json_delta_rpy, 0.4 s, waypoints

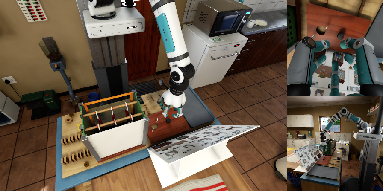R 620 189 176, -1 0 -100, 65 76 0, 48, tips 0 -32 147, 30 -10 147, 19 26 147, -19 26 147, -30 -10 147. Base. Camera 940 -98 757, -60 25 -76, 35 94 4

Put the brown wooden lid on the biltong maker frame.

{"arm": {"position": {"x": -7.5, "y": 23.6, "z": -37.6}, "rotation": {"roll": 0.0, "pitch": 0.0, "yaw": 0.7}, "thumb": {"thumb_x": 0.0, "thumb_y": -0.1, "thumb_z": 0.0}, "index": {"index_x": -0.1, "index_y": -0.3, "index_z": 0.0}, "middle": {"middle_x": 0.0, "middle_y": -0.1, "middle_z": 0.0}, "ring": {"ring_x": 0.0, "ring_y": -0.2, "ring_z": 0.0}, "little": {"little_x": 0.1, "little_y": 0.0, "little_z": 0.0}}}
